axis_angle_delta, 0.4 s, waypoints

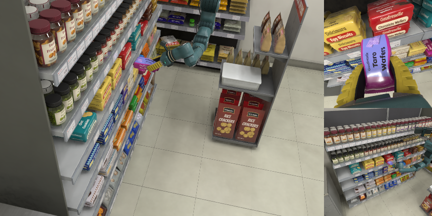R 265 424 1003, 81 0 -58, 0 -100 0, 55. Base. Camera -58 1978 2039, 11 -75 -65, -98 -20 6

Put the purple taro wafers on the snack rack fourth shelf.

position: 0.0 0.0 0.0; rotation: 0.52 -0.84 0.11 0.1; gripper: 5.3
base: 0.0 2.3 0.0
